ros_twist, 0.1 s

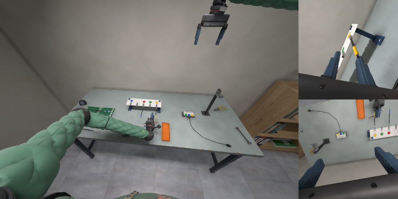R 800 -299 741, 0 0 -100, 0 100 0, 110. L 766 -6 120, 99 -15 1, -1 -17 -99, 34. Camera 151 -1 879, 74 3 -67, 4 -100 0

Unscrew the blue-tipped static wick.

right_twist: {linear: {x: -0.001, y: -0.002, z: 0.000}, angular: {x: 0.00, y: 0.00, z: 0.00}}
right_gripper: {position: 0.110}
left_twist: {linear: {x: 0.015, y: 0.255, z: -0.004}, angular: {x: 0.32, y: -0.01, z: 0.04}}
left_gripper: {position: 0.034}
